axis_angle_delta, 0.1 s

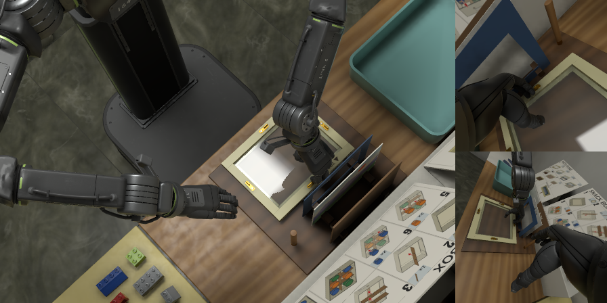R 498 -209 218, 0 0 -100, 57 82 0, 81, tips 13 -10 103, 18 89 104, 3 90 105, -11 90 102, -24 88 86. L 542 25 47, -26 0 -97, -97 0 26, 44, tips 12 -11 105, 20 -67 105, 5 -68 105, -9 -34 56, -18 -33 50. Base. Camera 860 -317 1457, -31 16 -94, 68 73 -10

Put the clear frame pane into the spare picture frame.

right position: 0.0 0.0 0.0
left position: 0.4 -0.1 0.3; rotation: -0.11 -0.97 -0.22 0.1; gripper: 4.4; thumb: 0.0 0.0 0.0; index: 0.0 -0.1 0.0; middle: 0.0 0.0 0.0; little: 0.0 0.0 0.0
base: 0.0 0.0 0.0
